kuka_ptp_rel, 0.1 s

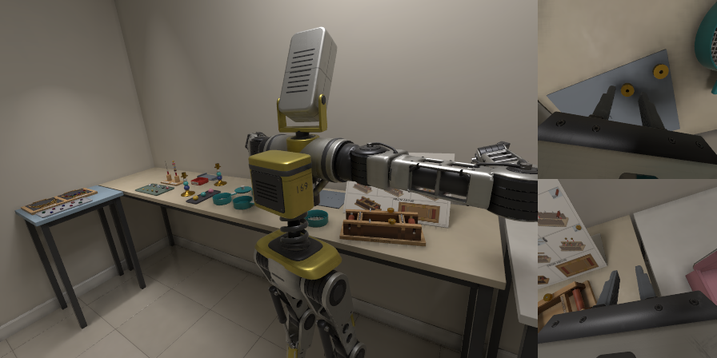R joints 93 99 -95 123 -106 44 19, 439 -396 218, 70 12 -70, 18 -98 0, 29. L joints 84 61 -106 93 86 -69 13, 444 343 46, 0 0 -100, 34 94 0, 41. Torso joints 466. Base. Camera -583 -589 592, 60 74 -31, 75 -65 -11

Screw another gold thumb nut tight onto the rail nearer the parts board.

L: PTP_REL {A1 -0.63, A2 -0.35, A3 -0.07, A4 -0.64, A5 -0.16, A6 0.63, A7 -0.18}
